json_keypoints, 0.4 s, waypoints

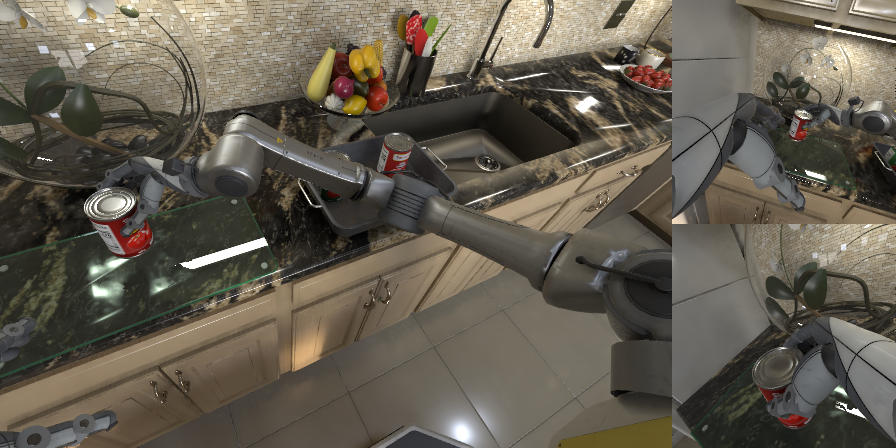R 857 -202 158, 47 65 -60, 84 -53 8, 68, tips 12 8 134, 25 92 135, 7 93 135, -11 90 131. L 672 38 258, -8 -75 -65, -95 26 -18, 104, tips 9 10 133, 25 -112 135, 6 -113 135, -11 -113 131. Camera 431 53 619, 12 -63 -77, -94 -31 11
{"right": {"points": [800.6, -280.3, 230.2, 819.6, -178.7, 154.9, 893.8, -225.7, 161.9], "thumb": [11.7, 8.4, 134.1], "index": [24.8, 92.3, 135.4], "middle": [6.6, 93.0, 135.3], "ring": [-11.1, 89.6, 131.4]}, "left": {"points": [682.1, 128.3, 335.8, 613.4, 53.7, 246.7, 730.9, 21.9, 268.7], "thumb": [8.8, 9.9, 133.1], "index": [24.9, -112.5, 134.8], "middle": [6.5, -112.5, 135.3], "ring": [-11.4, -113.2, 131.3]}}

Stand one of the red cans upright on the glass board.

{"right": {"points": [855.1, -245.4, 197.7, 875.8, -146.5, 123.4, 939.1, -182.1, 129.4], "thumb": [12.7, 44.9, 128.1], "index": [23.4, 69.8, 132.4], "middle": [6.6, 83.1, 134.1], "ring": [-10.5, 84.7, 130.7]}, "left": {"points": [682.0, 128.5, 335.7, 613.4, 53.8, 246.7, 730.8, 21.9, 268.8]}}
